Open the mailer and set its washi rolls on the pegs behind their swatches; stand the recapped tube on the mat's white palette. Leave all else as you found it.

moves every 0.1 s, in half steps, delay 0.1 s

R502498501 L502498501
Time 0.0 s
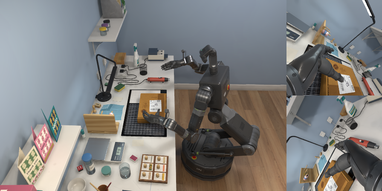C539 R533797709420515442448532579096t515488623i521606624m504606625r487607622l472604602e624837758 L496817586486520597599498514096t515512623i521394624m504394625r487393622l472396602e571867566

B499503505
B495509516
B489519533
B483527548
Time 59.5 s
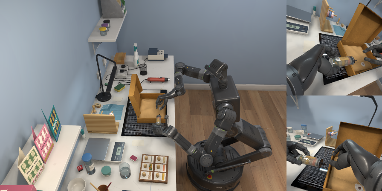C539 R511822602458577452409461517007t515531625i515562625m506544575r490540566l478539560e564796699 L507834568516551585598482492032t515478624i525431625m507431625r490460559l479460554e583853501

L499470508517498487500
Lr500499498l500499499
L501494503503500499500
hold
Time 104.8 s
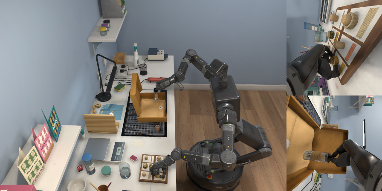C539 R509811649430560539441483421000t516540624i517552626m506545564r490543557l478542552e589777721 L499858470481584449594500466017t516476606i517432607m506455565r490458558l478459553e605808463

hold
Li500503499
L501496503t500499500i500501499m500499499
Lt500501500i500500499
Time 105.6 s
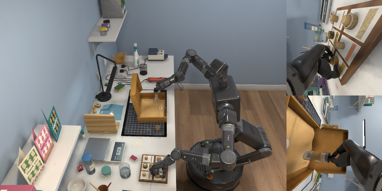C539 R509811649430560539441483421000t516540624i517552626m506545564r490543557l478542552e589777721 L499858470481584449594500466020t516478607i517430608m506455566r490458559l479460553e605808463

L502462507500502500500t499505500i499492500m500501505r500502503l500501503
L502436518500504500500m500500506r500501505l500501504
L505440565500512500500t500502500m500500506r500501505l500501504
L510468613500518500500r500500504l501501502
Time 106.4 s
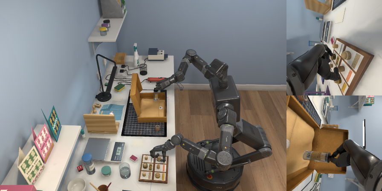C539 R509811649430560539441483421000t516540624i517552626m506545564r490543557l478542552e589777721 L501848500472584453586500449029t516484607i516422608m506457574r490459565l479461559e600813466

L511496654500526500500
L511496649500526500500
L510496651500528500500
L509496649500526500500
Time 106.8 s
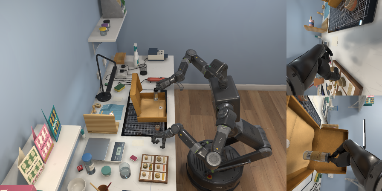C539 R509811649430560539441483421000t516540624i517552626m506545564r490543557l478542552e589778721 L502848530464584459576500435030t516484607i516422608m506456574r490459566l479461559e587823474

L509496649500526500500
L510498645500524500500
L510502632500518500500
L508508619502510501500
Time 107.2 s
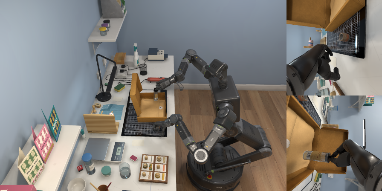C539 R509811650430560539441483421000t516540624i517552626m506545564r490543557l478542552e589778721 L504848559458584465563500423030t516484607i516422608m506456574r490459566l479461559e573832489

L506512601502504501500
L506512582
L505506548
hold
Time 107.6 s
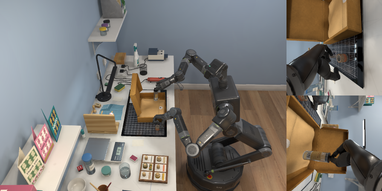C539 R509811650430560539441483421000t516540624i517552626m506545564r490543557l478542552e589778721 L505850578457584467561500421030t516484607i516422608m506456574r490459566l479461559e564837506

L502498501
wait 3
L501498498
hold
L499500496
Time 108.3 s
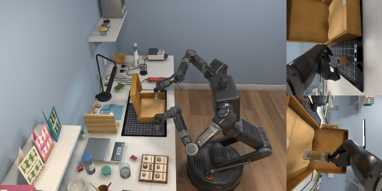C539 R509811650430560539441483421000t516540624i517552626m506545564r490543557l478542552e589778721 L505850579457584467561500421030t516484607i516422608m506456574r490459566l479461559e563838508

L501500496
hold
hold
hold
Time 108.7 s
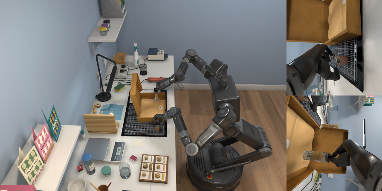C539 R509811650430560539441483421000t516540624i517552626m506545564r490543557l478542552e589778721 L504851579457584467561500421030t516484607i516422608m506456574r490459566l479461559e563838507

L501514498t501495500i501505500
L501530498
L501534496i501505500
L503524499t500497500i500505500e509504492
Lt500498500i500505500
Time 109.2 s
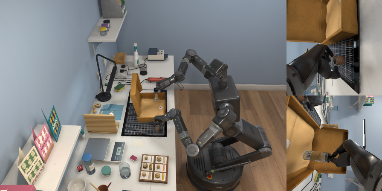C539 R509811650430560539441483421000t516540624i517552626m506545564r490543557l478542552e589778721 L504855579457584467561500421023t516479607i517427608m506456574r490459566l479461559e565840507

Li500505500
L501500498t501499500i501505500
Lt500500499i500501499
Lt500498499i500502499m500500499r500500499
Lt500495498i500504498m500500497r500500497l500500497
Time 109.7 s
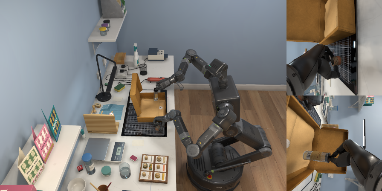C539 R509811650430560539441483421000t516540624i517552626m506545564r490543557l478542552e589777721 L504857579457584467561500421018t517478607i517433608m506456574r490459566l479461559e565840506

Lt501494498i501505498l501500497
L503492499t500494499i501507498m500500497r500500497
L500464494t500495499m500500497r500500497l501499498
L496438480500496500500m500500497l500500498
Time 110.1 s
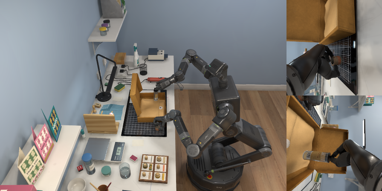C539 R509811650430560539441483421000t516540624i517552626m506545564r490543557l478542552e589778721 L504857579457584467561500421016t517476606i517433607m506456571r490459563l479461556e565840506

L484442435500488500500m500500497r500500497l500500498
L472468389500480500500m500500497l500500498
L463488359500474500500m500500497r500499497l500499498
L463494354500474500500
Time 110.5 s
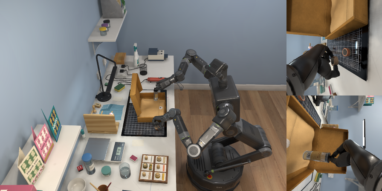C539 R509811650430560539441482421000t516540624i517552626m506545564r490543557l478542552e589777721 L501848567459584464567500425016t517475606i517433608m507456567r490460559l479460554e566835500

L461496352500474500500m500500497r500499498l500499498
L463496354500474500500
L463496354500472500500
L462496356498472499500m500499499r500499499l500499499e535468453
